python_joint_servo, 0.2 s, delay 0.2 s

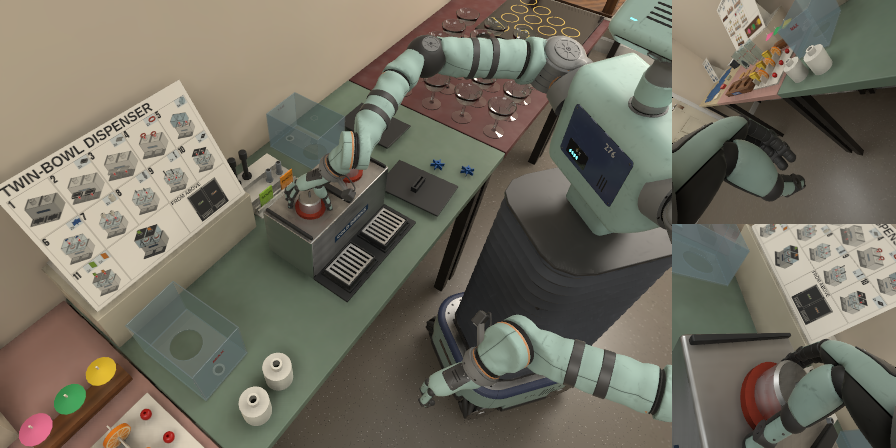R joints 97 39 -95 68 87 -76 103, 670 -160 962, -1 -2 -100, 92 -39 0, 80, tips 13 -8 104, 20 84 105, 5 85 105. L joints 63 78 -67 107 69 -65 81, 542 320 923, 0 0 -100, -100 -9 0, 15, tips 13 -25 105, 18 -53 105, 4 -53 105. Torso joints 255. Base. Camera 806 558 1807, -17 -60 -78, -97 26 1
right.servo_j([1.693, 0.687, -1.657, 1.180, 1.519, -1.333, 1.805])
right.gripper.move(0.080)
right.move_thumb(0.013, -0.008, 0.104)
right.move_index(0.020, 0.084, 0.105)
right.move_middle(0.005, 0.085, 0.105)
left.servo_j([1.103, 1.355, -1.169, 1.873, 1.207, -1.136, 1.416])
left.gripper.move(0.015)
left.move_thumb(0.013, -0.025, 0.105)
left.move_index(0.018, -0.053, 0.105)
left.move_middle(0.004, -0.053, 0.105)
torso.move(0.255)
base.move(0.000, 0.000, 0.000)

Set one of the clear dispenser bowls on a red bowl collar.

right.servo_j([1.701, 0.691, -1.653, 1.183, 1.529, -1.342, 1.802])
right.gripper.move(0.081)
right.move_index(0.020, 0.086, 0.105)
right.move_middle(0.005, 0.086, 0.105)
